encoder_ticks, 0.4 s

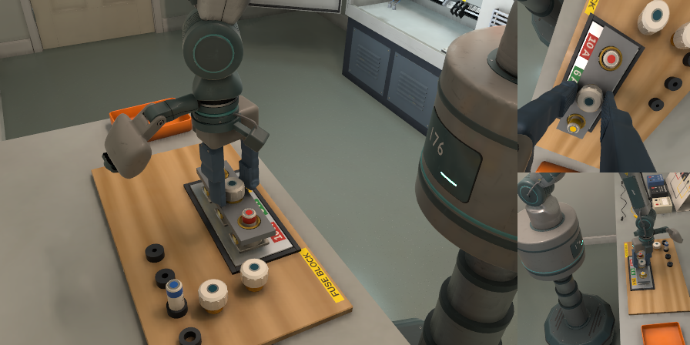R joints 4 49 114 -1 17 61, 512 -35 73, 0 0 -100, 90 44 0, 43. Torso joints 327. Camera 569 567 566, -15 -79 -60, -98 19 0
2095,2606,3344,2040,2242,2738,43,327

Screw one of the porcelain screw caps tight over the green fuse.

2083,2597,3375,2053,2221,2152,43,327
